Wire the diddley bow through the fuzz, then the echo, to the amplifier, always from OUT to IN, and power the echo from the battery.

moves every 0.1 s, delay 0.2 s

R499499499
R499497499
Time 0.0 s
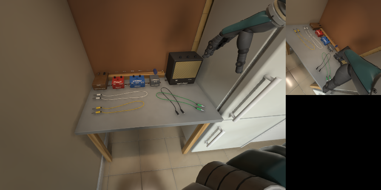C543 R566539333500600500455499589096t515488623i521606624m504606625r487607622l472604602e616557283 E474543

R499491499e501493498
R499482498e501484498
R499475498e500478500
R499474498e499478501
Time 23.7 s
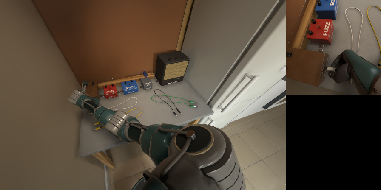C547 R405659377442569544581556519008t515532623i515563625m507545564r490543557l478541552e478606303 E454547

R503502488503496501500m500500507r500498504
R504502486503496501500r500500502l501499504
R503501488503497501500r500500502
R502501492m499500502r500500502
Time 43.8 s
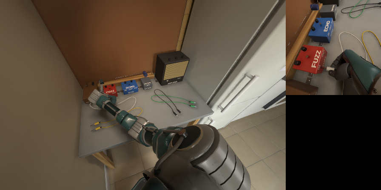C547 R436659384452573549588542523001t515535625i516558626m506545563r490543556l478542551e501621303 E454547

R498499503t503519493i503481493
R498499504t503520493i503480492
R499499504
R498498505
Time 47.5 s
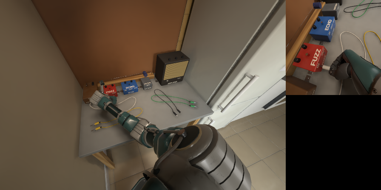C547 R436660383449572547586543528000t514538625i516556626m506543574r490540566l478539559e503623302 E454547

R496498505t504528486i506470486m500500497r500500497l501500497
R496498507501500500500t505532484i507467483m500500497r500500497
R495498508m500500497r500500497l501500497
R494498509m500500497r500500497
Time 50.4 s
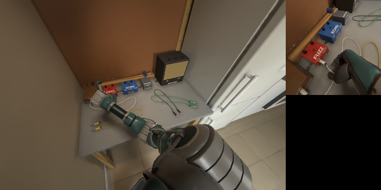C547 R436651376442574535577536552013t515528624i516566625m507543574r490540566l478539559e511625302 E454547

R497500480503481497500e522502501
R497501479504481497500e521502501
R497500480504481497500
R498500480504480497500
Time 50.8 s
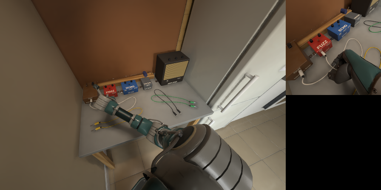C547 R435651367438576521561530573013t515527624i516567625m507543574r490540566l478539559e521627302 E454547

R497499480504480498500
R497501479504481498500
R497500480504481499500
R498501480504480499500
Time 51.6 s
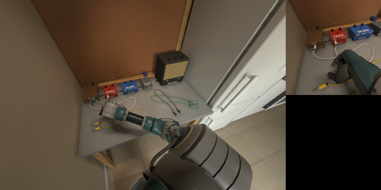C547 R433652351438578495513516598013t515527624i516567625m507543574r490540566l478539559e538626305 E454547

R497501480504480501500
R497502482505480501500
R498505486505481501500
R499508491504482501500
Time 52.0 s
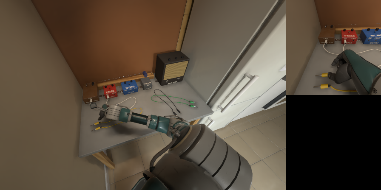C547 R431653342441579484486510598013t515527624i516567625m507543574r490540566l478539559e544623308 E454547

R500511496503484501500
R500510499502488501500
R500507500502492501500
R500503499501496501500
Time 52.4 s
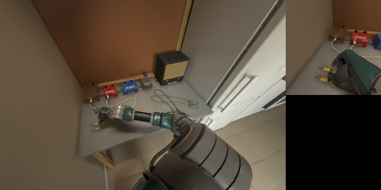C547 R431657339445579474462504592013t515527624i516567625m507543574r490540566l478539559e549618312 E454547

hold
hold
hold
R491506499501499500500
R483511500501498501500
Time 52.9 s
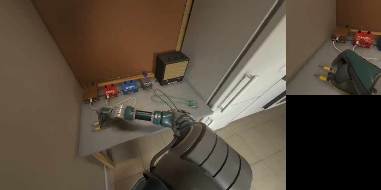C547 R431658339445579472457502590013t515527624i516567625m507543574r490540566l478539559e550617314 E454547

R483514500e484504502
R489514500500499500500e489502501
R495513499
R499510498
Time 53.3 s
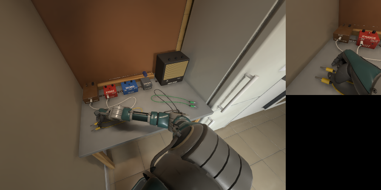C547 R426662340445579472456502590013t515527624i516567625m507543574r490540566l478539559e545618314 E454547

R501506498
hold
R500501499i499500500
Rt499503500i499498500
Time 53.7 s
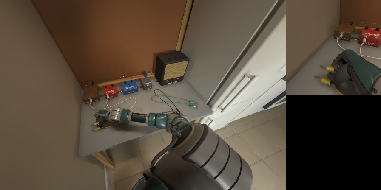C547 R425666339446579471455502589013t515527624i516566625m507543574r490540566l478539559e543619313 E454547

Rt500505500i500496500
Ri500496500
Rt500505500i500495500
Rt500504500i500495500
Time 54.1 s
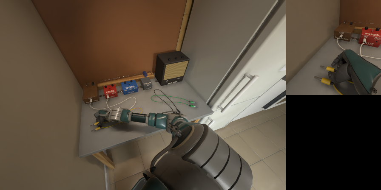C547 R425666340445579471455501589008t515531624i515565626m507543574r490540566l478539559e543619313 E454547

Rt499504500i500494500
Rt500504500i501494500
Rt500503499i501495499
Rt501510497i502489496m500500498r500500498l501500499
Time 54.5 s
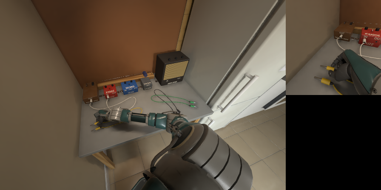C547 R425666340445579471455501589003t515535625i516561626m507543574r490540566l478539559e543619313 E454547

Rt501516494i502483493m500500497r500500497l501500497
Rt502519493i503482493m500500497
Rt501520493i503482493m500500497r500500497l501500497
Rm500500497r500500497
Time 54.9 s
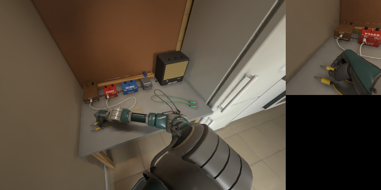C547 R425666340445579471455502589000t516536624i516558626m507543572r490540564l479539557e543619313 E454547

Rt501518493m500500497l500500498
Rm500500497r500500497l500500498
R500500498
R500496498m500500497r500501497l500501498
R500490498500501500500
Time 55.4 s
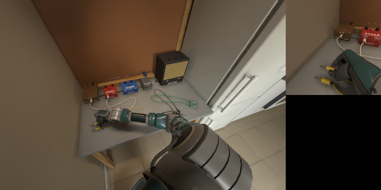C547 R425666340446579471455502589000t516536624i516558626m507544568r490540560l479539554e543619313 E454547

R500485499500503500500t502516494i503484494m500500497l500501498
R500482499499505500500t502510497i502490497m500501498r499501499
R501479499498510499500t501508497i501492497r499501499l500501499
R503477501497514499500m500501499
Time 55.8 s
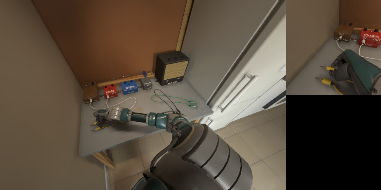C547 R425663339445579472457502590000t515536624i516558626m507544565r491541557l479540552e543619313 E454547

R507482506496517499500t501510497i501490497r500501499
R511490511495519499500t502512496i502488496r500502499e497506493
R513497514495520499500t502514496i502486496
R514499515496520499500t502512497i502488496
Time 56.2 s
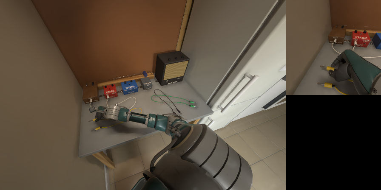C547 R426655341442578479474506596002t515535624i516559626m507545563r490542556l478541551e543622310 E454547

R514500515496519500500t501510497i501490497
R514500515496519500500t502511496i502488496
R514500515495520500500t501510497i501490497
R514499515495520500500
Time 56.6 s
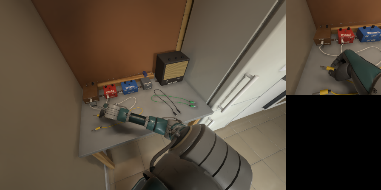C547 R432654348438578490502514599001t515536624i516559626m507545563r490543556l478542551e541625305 E454547

R514500515496520501500t501509498i501491497e492504495
R514500515496520501500
R513500515496519502500
R513500515496519502500
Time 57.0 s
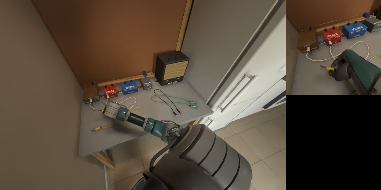C547 R438654355436577503529521593001t515536624i516559626m507545563r490543556l478542551e539627302 E454547

R514500515497520502500
R514499515497520502500
R513499515497520503500
R513499516497520503500t501509497e488501499
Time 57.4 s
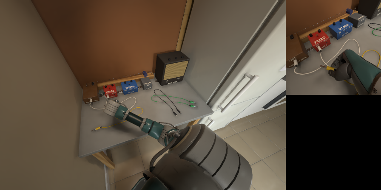C547 R444655363437576516553527580001t515536625i516559626m507545563r490543556l478542551e534629299 E454547

R513500515497519503500e488500500
R513501515497519504500e487499500
R509502517497520504500e482499501
R504504518498519504500
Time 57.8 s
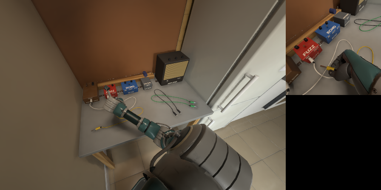C547 R449655370440574530572533561001t515536625i516559626m507545563r490543556l478542551e529630298 E454547

R498506519499517503500
R496508517499514503500
R495506512499511502500t502510497i502490497
R497503507500507502500t501509497i501491497
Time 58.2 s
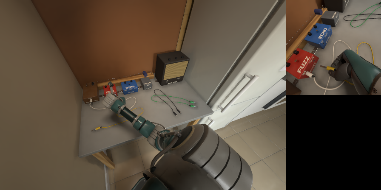C547 R452657378446572543583540539001t515536625i516559626m507545563r490543556l478542551e521629298 E454547

R498501503500503501500
Ri501491497
hold
hold
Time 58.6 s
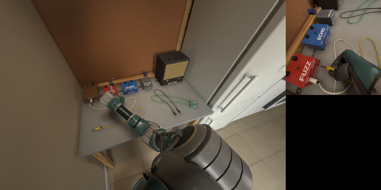C547 R450659383449571548586543529001t516536624i516559626m507545563r490543556l478542551e515628299 E454547

R499499503
R497499507
R497499509499500500500
R498499506
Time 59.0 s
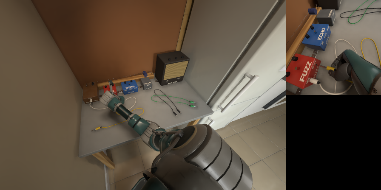C547 R450659384449571548586542529001t516536624i516559626m507545563r490543556l478542551e515628300 E454547

R499498505
R499499504
R498499504
R498499503
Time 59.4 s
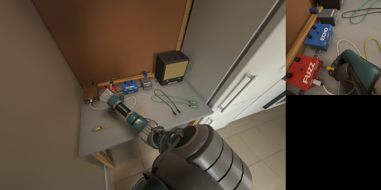C547 R449659387449572547586543528001t516536624i516559626m507545563r490543556l478542551e513626302 E454547

hold
hold
hold
R500499501t501513495i502487495m500500501
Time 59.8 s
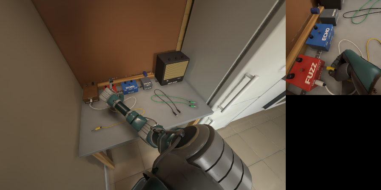C547 R448659388449572547586543528001t516536624i516559626m507545563r490543556l478542551e512625303 E454547

R499499504t502517494i503483494
R498499505
R498499505i503483494m500500499
R498498505
R498497505t502518493i503481492
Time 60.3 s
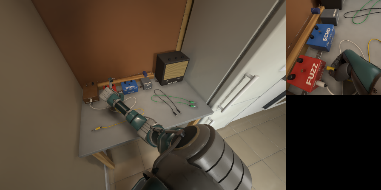C547 R448659390449572547586543528000t516536624i516559626m507545563r490543556l478542551e511624304 E454547

R498498505501500500500t504521491i504477490
Rt504518494i503482493
Rt502506498i501494498
Rt500499500i499501500
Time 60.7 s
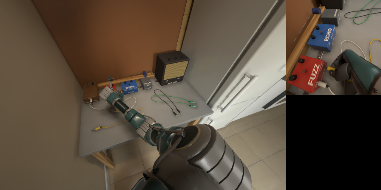C547 R447659392449572547586543528000t514537624i516558626m507545562r490543556l478542551e509623305 E454547

Rt500499500i500502500
Rt501498500i500502500
Rt500497500i499502500
Rt500495500i499505500m500500502r500499501l500499501
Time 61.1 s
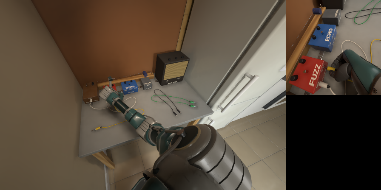C547 R447658392449572548586543528002t514535624i516560626m507545562r490543556l478542551e509623305 E454547

Rt500495500r500500503l500499504
Rt501496500i500502499m499500505r500499504l500499503
Rm499499508r500497505l501499506
R500500498r500498506
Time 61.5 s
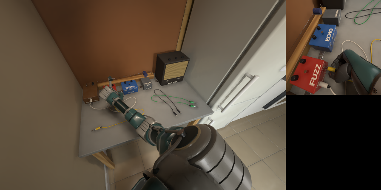C547 R447658392449571548586543529009t514531624i515565626m507545564r490543557l478541553e509623305 E454547

R502501493m500501504l501499504
R503502487m500500502r500500502
R504502485m500500502r500500502
R504502486e508504496
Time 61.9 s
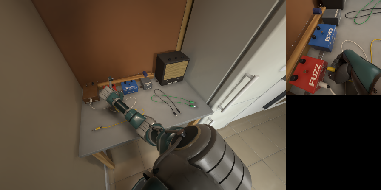C547 R447659391449572548586542529011t515529624i515565625m506544571r490540564l479539559e510624304 E454547

R502501491m500500502
hold
hold
R500499499
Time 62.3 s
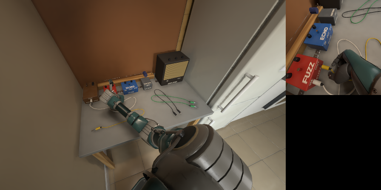C547 R449660387449571548586542528011t515529624i515565625m506544573r490540566l479539559e513626302 E454547

hold
Rt500504500i500497500
R500499501
R499499501i500497500
R499499501t500503500i500497500
Rt500503500i500497500
